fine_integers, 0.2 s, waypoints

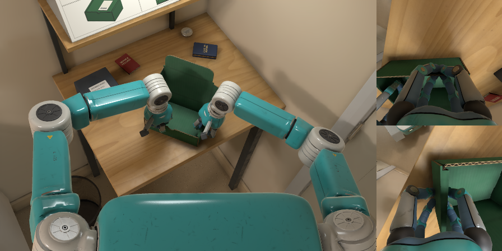R 502 -47 891, 11 22 -97, 93 33 17, 12, tips 0 -16 119, 9 0 118, 0 9 119, -17 0 121. L 493 96 917, 7 -4 -100, -31 95 -6, 1, tips 0 7 122, 7 0 122, 0 -8 122, -7 0 122. Base. Camera -149 93 2031, 50 -7 -87, -3 -100 6
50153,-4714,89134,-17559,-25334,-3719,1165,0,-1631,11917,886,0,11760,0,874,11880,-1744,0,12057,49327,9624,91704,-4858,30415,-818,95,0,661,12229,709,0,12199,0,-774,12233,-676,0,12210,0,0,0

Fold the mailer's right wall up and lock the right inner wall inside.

50000,-5146,89053,-16922,-24668,-6537,0,0,98,10852,-1435,0,9839,0,-1748,9657,1373,0,9745,49028,9846,90455,-4663,30561,-636,0,0,-1757,10409,-2471,0,9358,0,2548,9331,2574,0,9258,6,2,-7
